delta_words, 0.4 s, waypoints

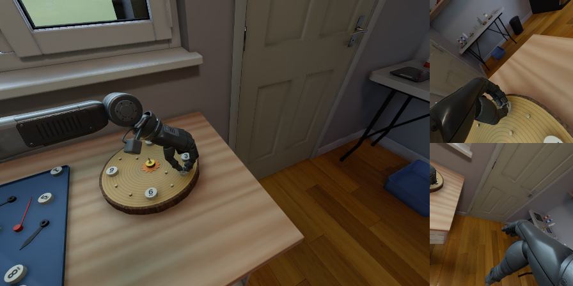R 388 104 95, 0 100 1, 5 -1 100, 96, tips 15 -12 123, 21 106 124, 4 106 125, -13 107 122, -28 104 102. L -94 407 373, 0 100 0, -96 0 -27, 6, tips 15 -37 124, 24 -58 125, 6 -58 125, -10 -40 66, -22 -39 59. Base. Head 3 29. Camera 466, -1 65 76, 100 1 0

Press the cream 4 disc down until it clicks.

R near 1 L down 12 near 1 tipleft 1 open 5t500504501i501498501m500499501r500500501l500500501 B500500500 E500500
